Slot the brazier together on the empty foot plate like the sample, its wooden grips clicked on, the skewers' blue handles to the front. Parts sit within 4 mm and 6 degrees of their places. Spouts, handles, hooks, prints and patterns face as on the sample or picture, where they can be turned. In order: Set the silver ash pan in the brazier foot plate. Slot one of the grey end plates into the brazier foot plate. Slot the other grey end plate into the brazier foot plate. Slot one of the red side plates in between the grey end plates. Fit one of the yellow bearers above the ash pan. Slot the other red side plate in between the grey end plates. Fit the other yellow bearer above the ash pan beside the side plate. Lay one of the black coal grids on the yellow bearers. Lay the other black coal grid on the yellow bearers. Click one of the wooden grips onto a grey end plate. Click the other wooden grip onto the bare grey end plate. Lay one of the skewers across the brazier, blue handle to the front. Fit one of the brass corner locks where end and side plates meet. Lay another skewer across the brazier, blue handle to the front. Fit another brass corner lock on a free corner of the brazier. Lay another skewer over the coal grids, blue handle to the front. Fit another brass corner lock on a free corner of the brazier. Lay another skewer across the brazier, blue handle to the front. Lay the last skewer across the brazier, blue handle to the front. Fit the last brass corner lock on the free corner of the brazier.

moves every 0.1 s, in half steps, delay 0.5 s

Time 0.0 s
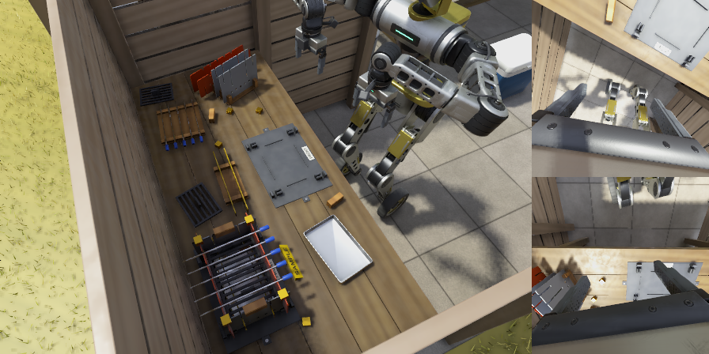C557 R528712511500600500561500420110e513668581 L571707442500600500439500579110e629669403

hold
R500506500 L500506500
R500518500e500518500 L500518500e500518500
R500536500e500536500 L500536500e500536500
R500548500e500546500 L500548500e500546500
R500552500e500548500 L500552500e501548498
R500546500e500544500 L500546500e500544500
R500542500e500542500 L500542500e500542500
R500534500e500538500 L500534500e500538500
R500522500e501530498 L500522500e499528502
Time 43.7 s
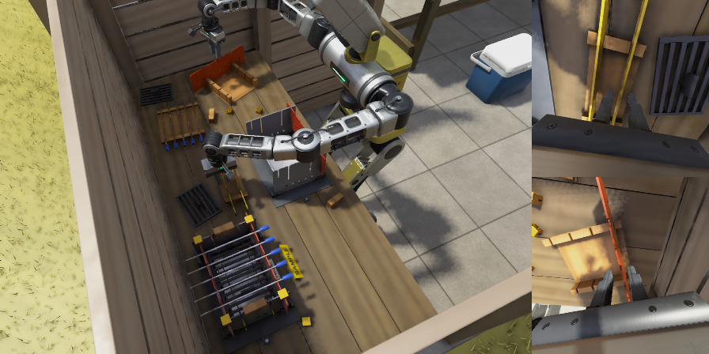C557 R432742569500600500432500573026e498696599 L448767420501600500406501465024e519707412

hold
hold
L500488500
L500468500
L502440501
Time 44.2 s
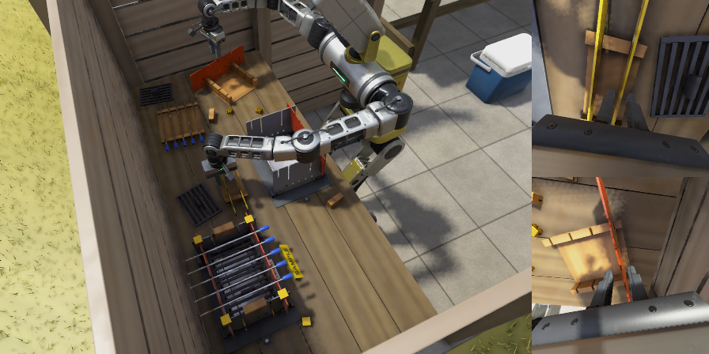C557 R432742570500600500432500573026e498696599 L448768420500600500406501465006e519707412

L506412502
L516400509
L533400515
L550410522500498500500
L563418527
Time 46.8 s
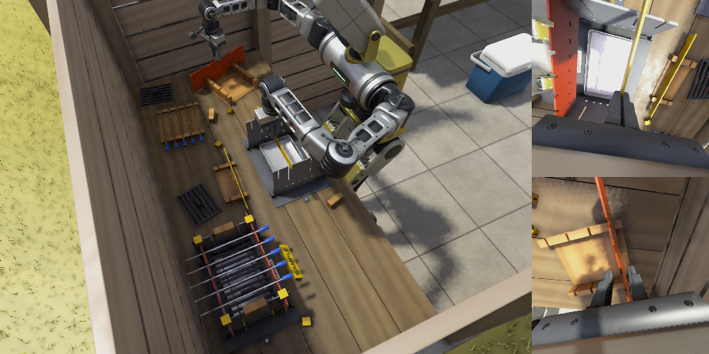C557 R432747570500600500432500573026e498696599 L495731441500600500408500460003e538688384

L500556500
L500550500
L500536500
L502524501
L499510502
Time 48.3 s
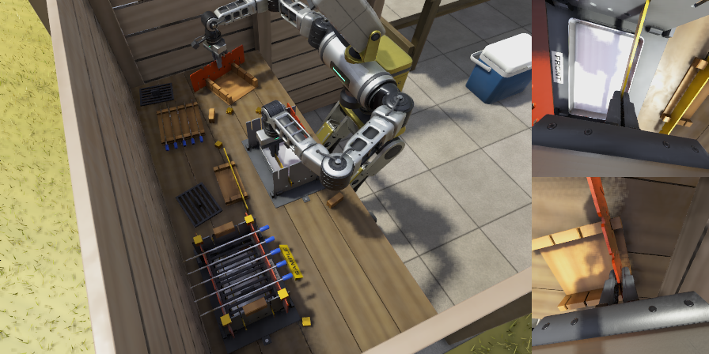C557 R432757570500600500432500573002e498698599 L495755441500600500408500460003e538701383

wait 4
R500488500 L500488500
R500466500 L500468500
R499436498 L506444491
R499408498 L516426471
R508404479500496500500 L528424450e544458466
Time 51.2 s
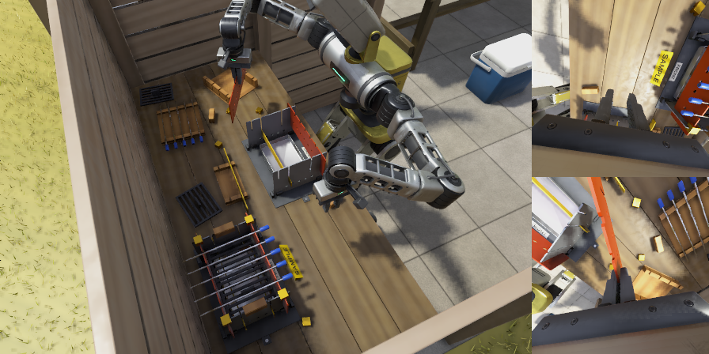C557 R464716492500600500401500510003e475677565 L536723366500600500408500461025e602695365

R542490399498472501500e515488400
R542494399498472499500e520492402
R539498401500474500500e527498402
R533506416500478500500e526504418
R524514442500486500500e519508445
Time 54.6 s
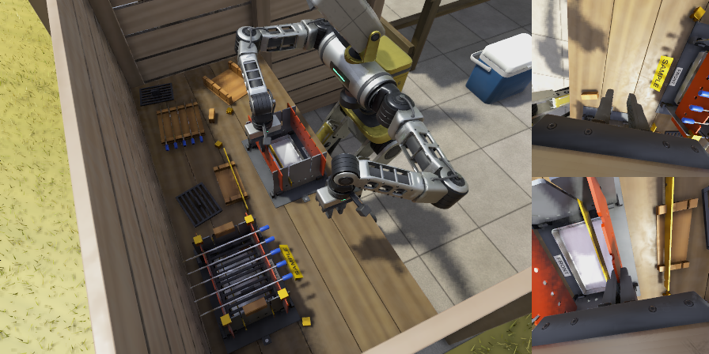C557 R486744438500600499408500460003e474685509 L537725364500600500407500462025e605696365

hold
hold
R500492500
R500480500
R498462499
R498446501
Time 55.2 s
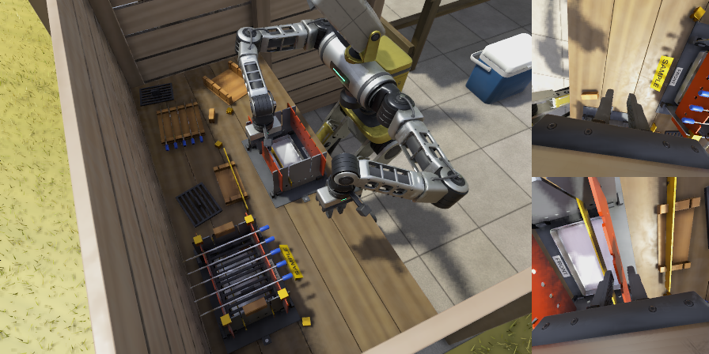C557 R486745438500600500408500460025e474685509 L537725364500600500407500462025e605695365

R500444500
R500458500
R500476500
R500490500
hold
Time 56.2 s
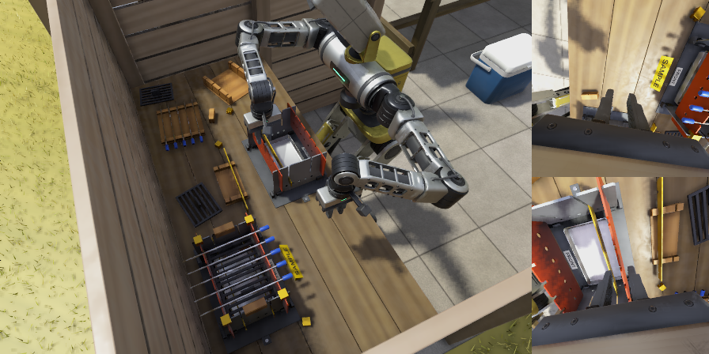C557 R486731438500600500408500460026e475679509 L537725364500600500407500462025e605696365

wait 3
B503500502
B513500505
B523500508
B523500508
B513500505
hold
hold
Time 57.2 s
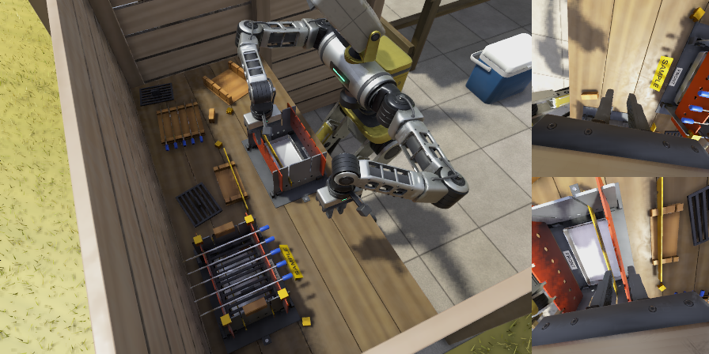C557 R486731437499600500408499460026e475679509 L537725363500600500408500462025e605695365

hold
hold
hold
R486492515501506502500 L484504514
R467484530501514504504 L465510530
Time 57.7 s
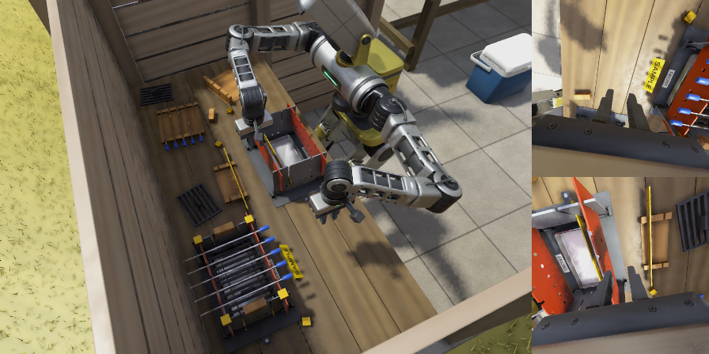C557 R479732432500600500409500458026e467679503 L533725359500600500408500460025e600695362

R442488553502522507500 L443518549500502500500
R423496568503530511500 L429524562
R415504576503534513500 L422526568
R415508578501534513500 L419526569
R415512578501534513500 L419526569500502500500
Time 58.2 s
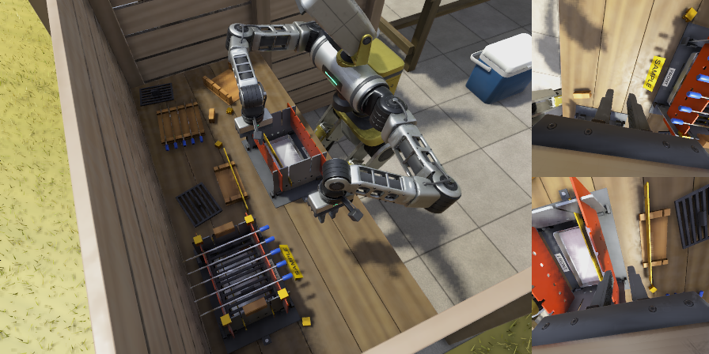C557 R478730434498600500408499461026e467679504 L531726361500600500408500460025e599695362

R415514578501534513500 L419528569e411496509
R415514576501534513500 L421528570
R415514576500534515500 L422528568501502502500
R415516576498534514500 L422532568
R417518577498532514500e502506554 L420532567
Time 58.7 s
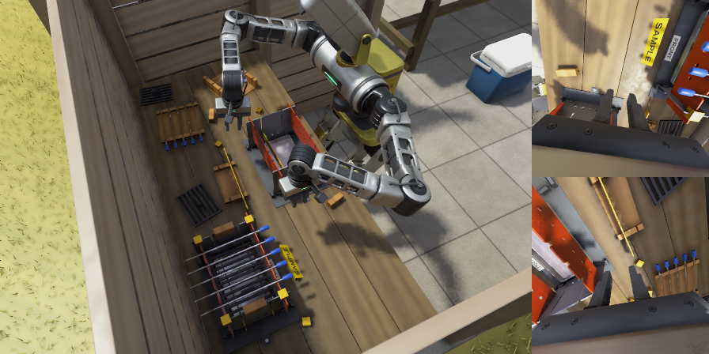C557 R457730453488599503401489489030e462677522 L511732378500600500408500461025e580696360

R416520579498532516500 L419532569500502500500
R415518576496532515500 L422532568
R415520576496532515500 L423536568499502502500
R415522576496532515500 L422538566
R417520575493532517500 L425542563
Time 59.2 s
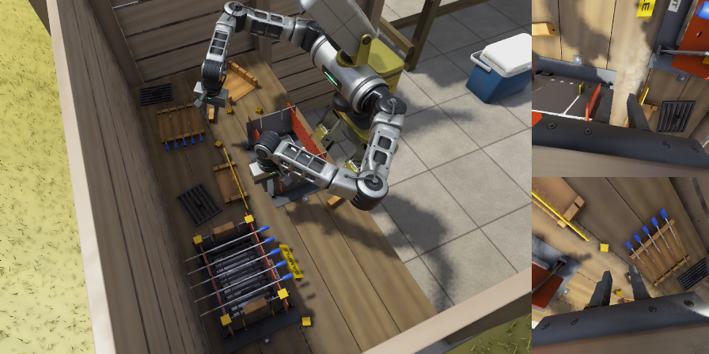C557 R434735474478597508405477520030e461680539 L489741397500600500407500462025e556696365

R422520572493530517500 L432546558500502500500
R439516558494522513500 L451542543
R457510538495516509500 L470534525
R479504517 L487522509
R495502505
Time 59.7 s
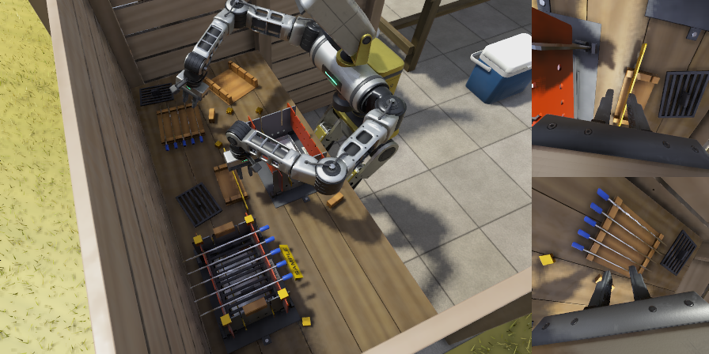C557 R411740496468594513420466549030e462684551 L468750416500600500407500464025e532700379

hold
hold
hold
hold
R499498498 L499498498
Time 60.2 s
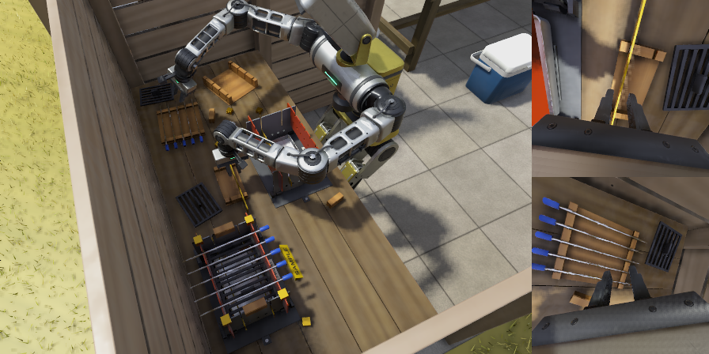C557 R399744507462591514431462562030e462687556 L458759424501600500407500464025e522704391

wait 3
L500516500
L500530500
L500536500
L500534500
L500526500
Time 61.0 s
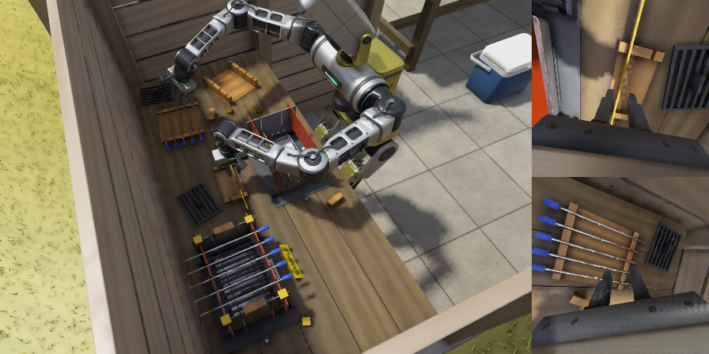C557 R398743507462591514431462562030e462687556 L458759424500600500407500464025e522704391

L500518500
L500510500
hold
hold
L500498500501500502476
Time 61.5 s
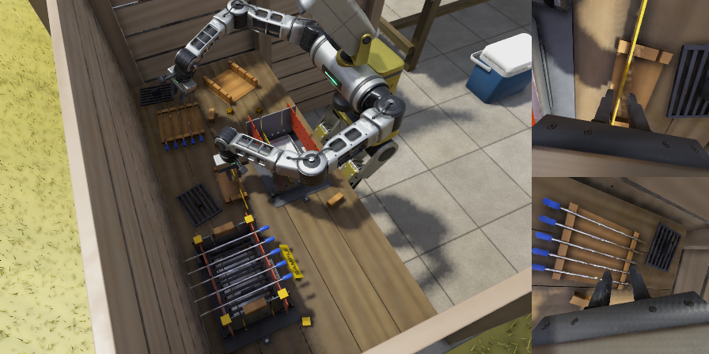C557 R398743506462591514431462562030e462687556 L458766424500600500407500464025e522707391

hold
L500500500500500500500
hold
R497500503500502500500 L500498500
R486502515499506502500 L500478500
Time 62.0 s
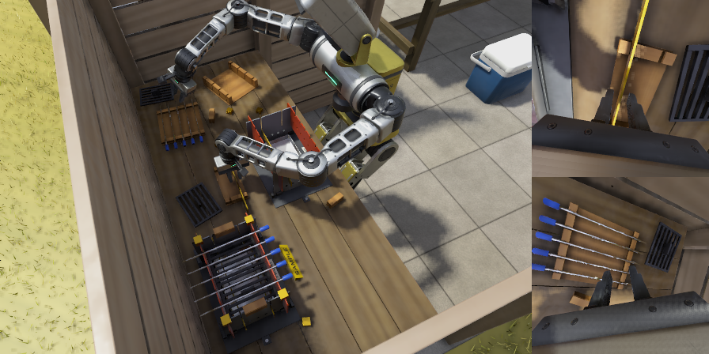C557 R398743506462591514431462562030e462687556 L458768424500600500407500464025e522709391

R469506529496512505500 L500452500
R450510548495518511500e500506506 L499424502
R433514563492524514500e500508506 L502406501
R425518569489526516500 L511396505
R423522570489528516500 L524396511
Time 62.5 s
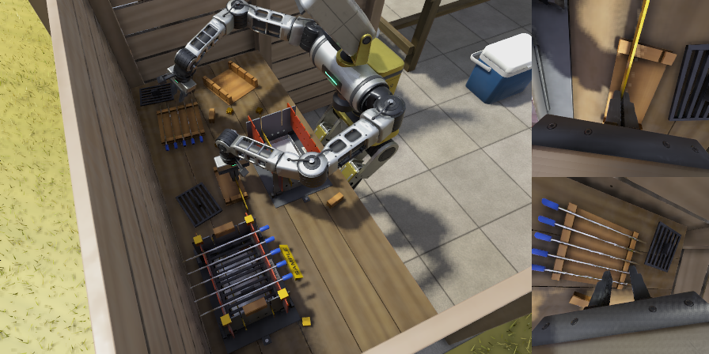C557 R398743507462591515432461562030e462687556 L458768424500600500407500464003e523709391

R423524570491528516500 L544406520
R424528566491526518500 L562418529
R429536564489524518500 L577434536500498500500e528458474
R437542557489520516500 L588446543501496498500e532450475
R456542540493514511500 L596460545e529460479
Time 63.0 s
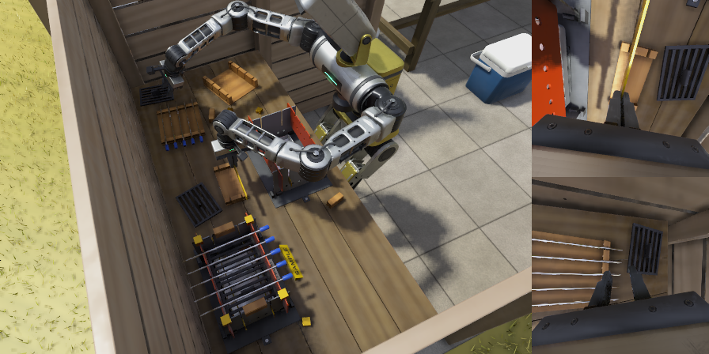C557 R382747522455588517450460577030e462690558 L460745424499600500407499464003e523699390

R476536520496508505500 L598470545501498498500
R488520507 L600480546
R496508501 L601490548501496498500
R501502498499500502500 L601502548
L596514545
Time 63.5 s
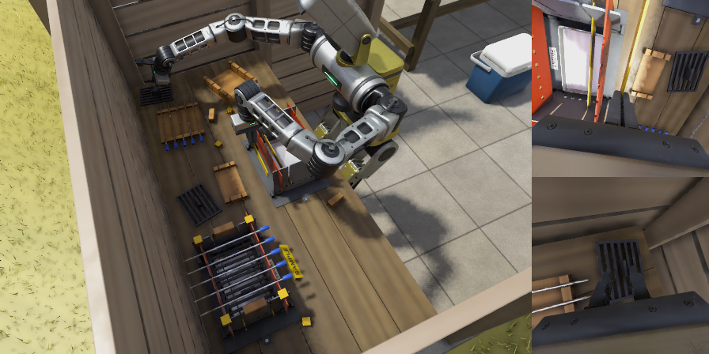C557 R363756539448583521475462589030e460698551 L479726433499600500407499463003e529687384

R499498502 L570526533502498499500
L540530521
L518522509
L505508504
hold
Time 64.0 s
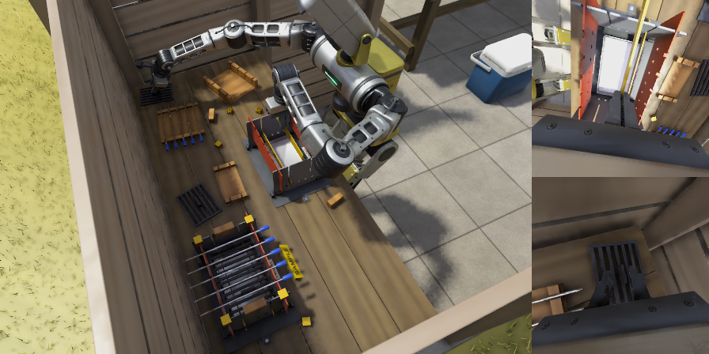C557 R361760541446582521478463590030e459702547 L506723446499600499408499461003e534682381

hold
hold
hold
L499500502
hold
hold
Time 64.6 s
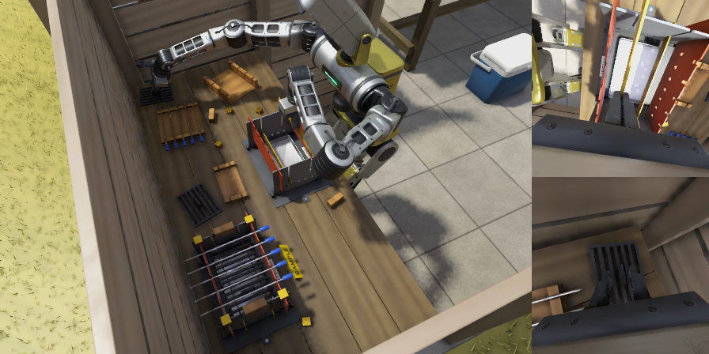C557 R361760541446582521478463590030e459702548 L514728449500600500408500460003e533683380

hold
R498514506 L501512498498500499500
R499528512 L501524496
R498536516 L501528498
R496534514 L500528500e501508498
R497528510 L500540500
R498518506 L500552500
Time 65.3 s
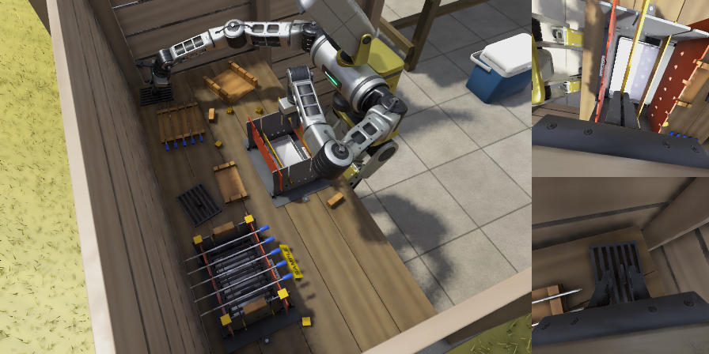C557 R361760541446582521478463590030e459702548 L514728450500600500408500460003e533683381

R499508504 L500560500
R499504502 L500560500
L500556500
L500550500
L500538500
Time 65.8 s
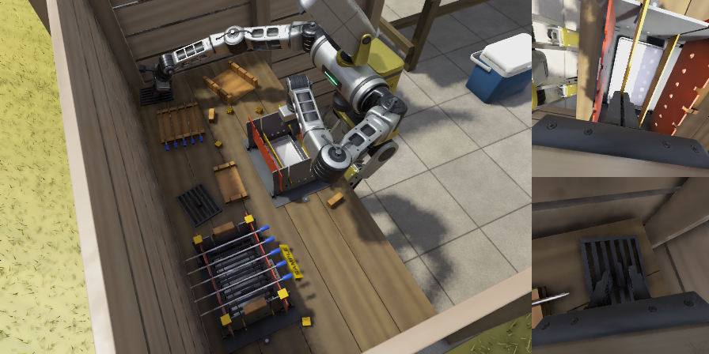C557 R360769545446582521478463590030e459708545 L514738449500600500408500460003e533687380

L500524500
L498510499
hold
hold
R499504502501500498470
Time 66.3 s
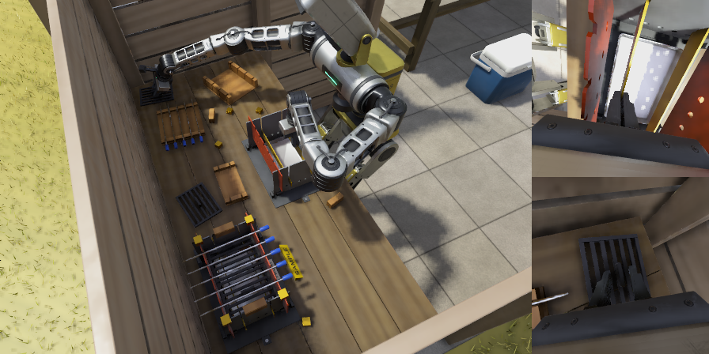C557 R360769545446582520478463590030e459708545 L514753449500600500408500460003e532696380

hold
hold
R500502500502500501500
hold
hold
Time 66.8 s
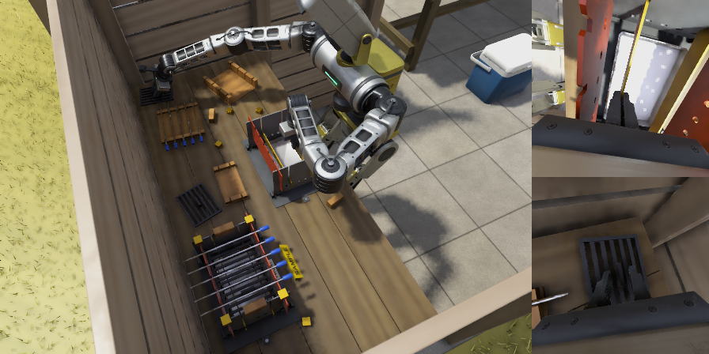C557 R360769545446582520478463590025e459708545 L514755449500600501408500460003e532698379

hold
L500504500496500499522
hold
hold
R499504502
R500492500 L498488499
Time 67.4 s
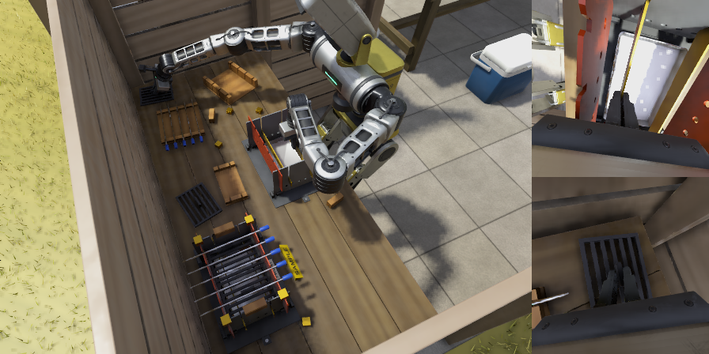C557 R360769545447582520478464591012e459708544 L514755449500600501408500460003e532698379

R501470496 L498466499
R506444491 L500438500
R517424492 L500416500
R534418482500500500500 L498406499
R560426462496498499500 L495406495499498502500
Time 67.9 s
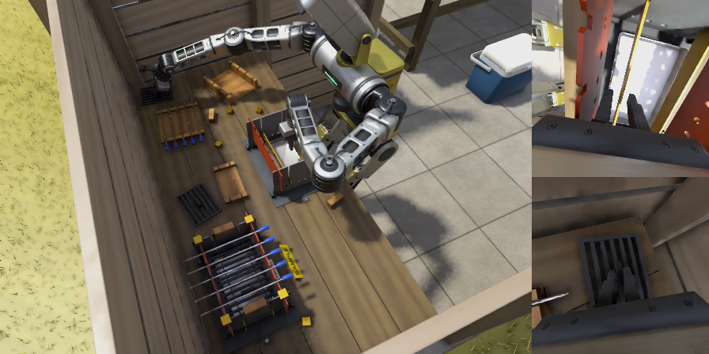C557 R360769545447582520478464591012e459708544 L514756449500600499408500460025e532698380

R578444451494496498500 L477418485499498504506e512452501
R587454447494496498500 L442446468496496505500e511470499
R590456444494498498500 L414476452494494509500
R591458440492498498500 L401500444493492511500
R593460440492496498500e519482530 L399516444493492511500
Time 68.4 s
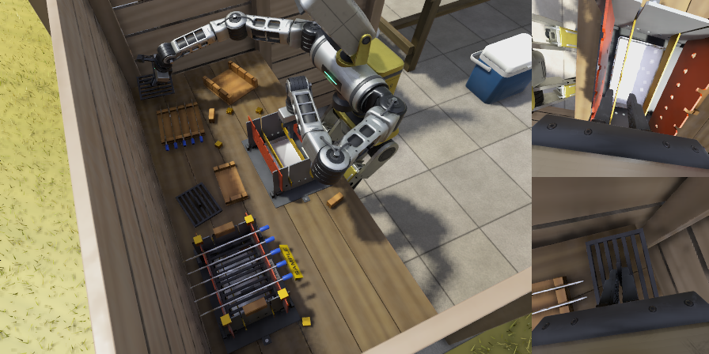C557 R366753541448583519477464591008e461698554 L513736449500600499408499460025e532688380

R593462440492496498500e517480523 L401526444491494510500
R595464441492496498500e512482516 L401532444491494512500
R595466441492496498500 L403536445492494512500
R595466441492496498500 L403540447494494513500
R595466439492498498500 L403544447494494513500
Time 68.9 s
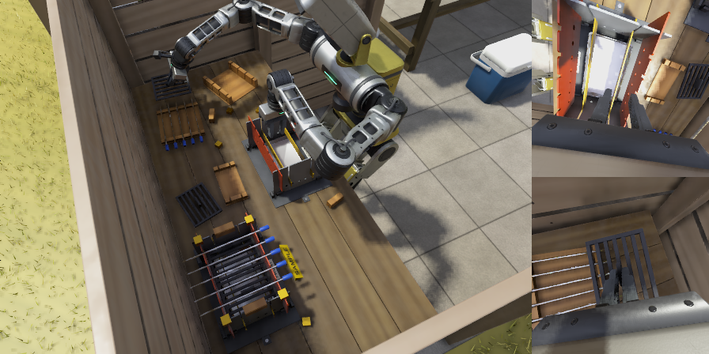C557 R390742526449585513474470592007e467690570 L494726438493600495411492455031e534683380

R595468439493496496500 L405546447492494512500
R595470439492496498500e495478482 L406548448492494512500
R595470439492496498500e492472475 L406550450492494512500
R597472439492496498500e490472468 L408552450494494513500
R597472439492496498500e487472457 L410556451494494513500
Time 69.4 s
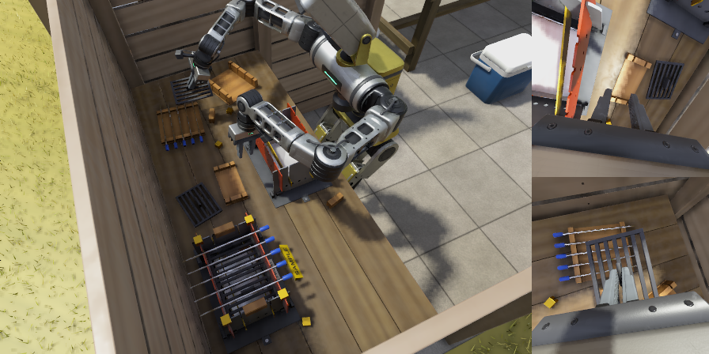C557 R415733510450587505470477593007e471686574 L468735424484598488415481451031e531687382

R597474439492496498500e486470451 L414562452494494513500
R597476439492496498500e487466442 L426562461495496511500
R597478439492496498500e487466432 L449554474495498509500
R598478437492496498500e491460425 L471538486
R600482438493496496500e495460418 L487520494
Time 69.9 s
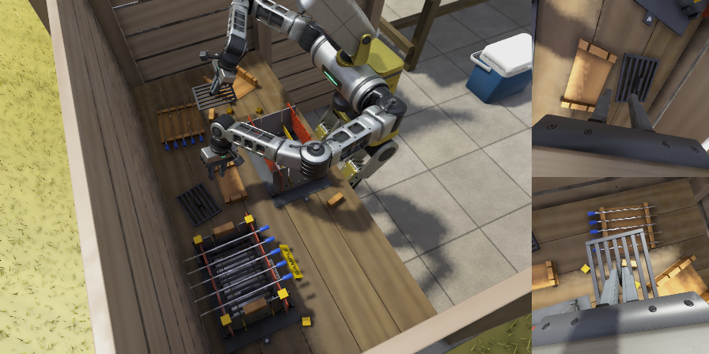C557 R441726494452588498467484593007e469681568 L442748410476595482421470447031e523694390

R600484438492496498500e499460411
R600488438492496498500e505462404 L499502502
R600496438492496498500e513466400
R597508439492496498500e520472398
R584518448492496498500e521482406
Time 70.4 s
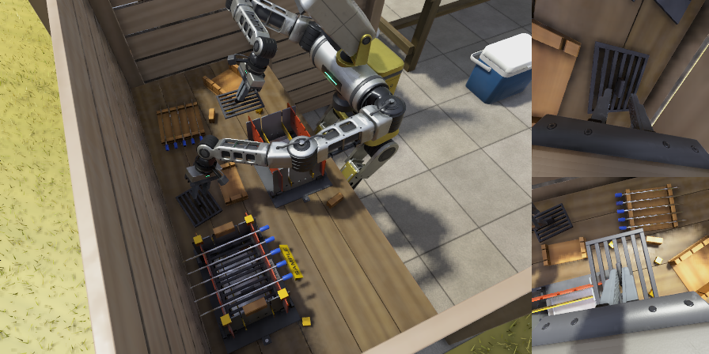C557 R464721480454588491464490593007e465672553 L429760402470593478424463446031e516703401

R557526464e514494433
R530528481497500497500
R512516493
hold
hold
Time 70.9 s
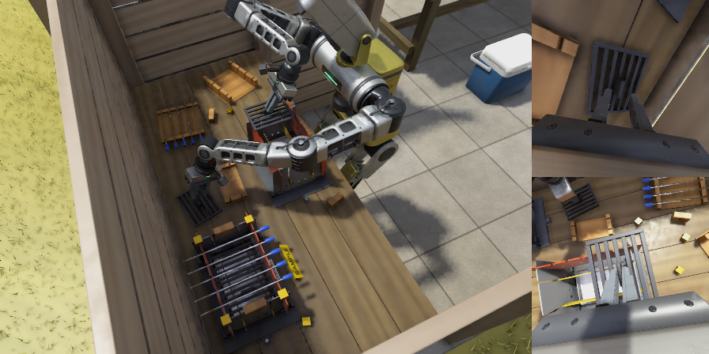C557 R492721462456588484461498592007e468663526 L428761402470593478424463446031e515704402

hold
R498510501499498502500 L497514497
R498524501 L491528494
R499528502499500502500 L489534493
R502526501 L489530493
R502536501 L491524495
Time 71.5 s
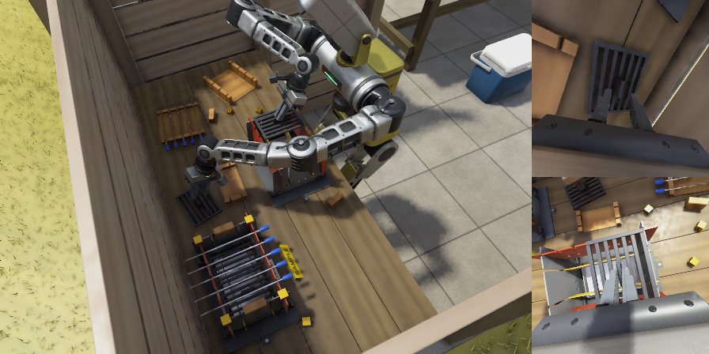C557 R498726458458589482460500592007e470663516 L428761402470593478425463446031e515704402

R500550500 L495518496
R500554500
R502548501
R502536501 L500500500
R502522501
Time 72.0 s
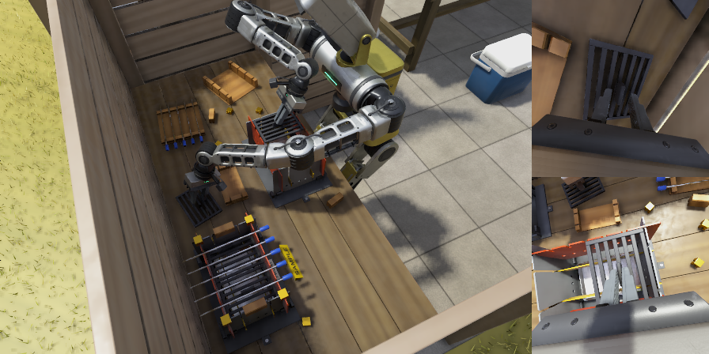C557 R498732458457588481460500592007e469665514 L426767400470593478424463446031e514707406

R502510501
R500502500
L500500500500498500470
hold
hold
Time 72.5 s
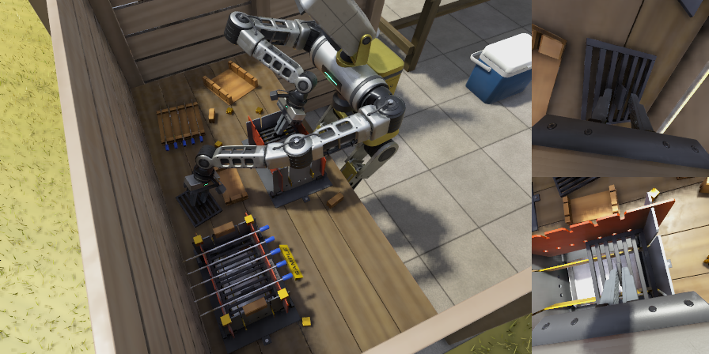C557 R498745458457588481460500592007e467672509 L425770400470593478425463446031e513709408

hold
L498502499499500502500
hold
hold
R500504500500500500522
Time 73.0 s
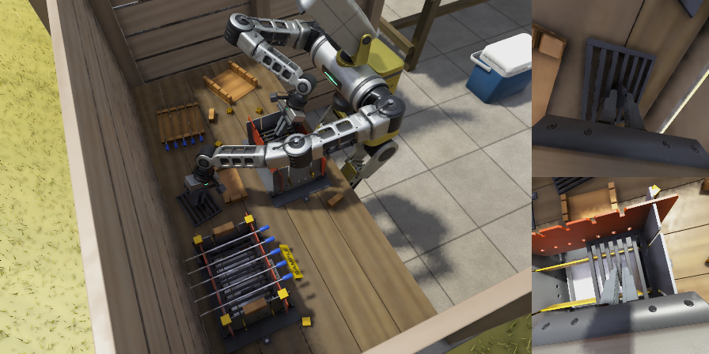C557 R498746458457588481460500592007e467673509 L425770400470593478425463446012e513709408

hold
hold
hold
R500488500 L500490500
R500468500 L503470503
R493444504502498501500e504464530 L503442503
